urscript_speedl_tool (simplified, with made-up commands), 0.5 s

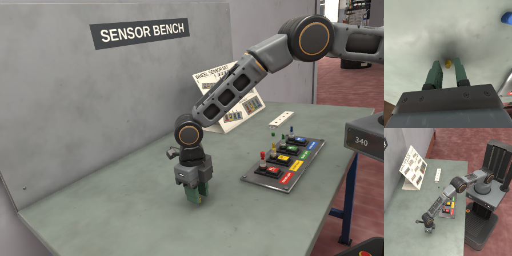R -38 408 588, 0 100 0, 64 0 77, 28. Base. Camera 435, -4 34 94, 99 13 0

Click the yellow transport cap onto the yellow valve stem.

speedl(in_tool([0.000, -0.001, 0.016, 0.00, 0.00, 0.02]), a=5)
rq_move(255)
set_base([0.000, 0.000, 0.000])
